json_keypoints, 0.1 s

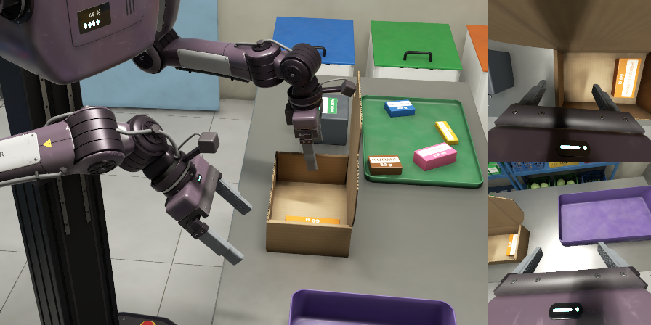R 490 -79 229, 59 39 -71, 55 -83 0, 110. L 342 339 107, 11 16 -98, 49 -87 -9, 91. Base. Camera 1061 -741 944, -54 63 -56, 76 65 0
{"right": {"points": [419.7, -125.9, 313.7, 454.0, -24.8, 228.8, 526.1, -133.0, 228.6]}, "left": {"points": [328.4, 319.3, 224.7, 369.0, 290.5, 102.2, 314.3, 386.7, 111.8]}, "base": [0.0, 0.0, 0.000]}

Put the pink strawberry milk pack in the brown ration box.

{"right": {"points": [420.1, -125.8, 313.8, 454.4, -24.9, 228.7, 526.5, -133.1, 228.7]}, "left": {"points": [298.4, 367.7, 227.0, 334.6, 338.7, 101.5, 280.6, 442.5, 117.6]}, "base": [-0.2, 0.0, 0.000]}
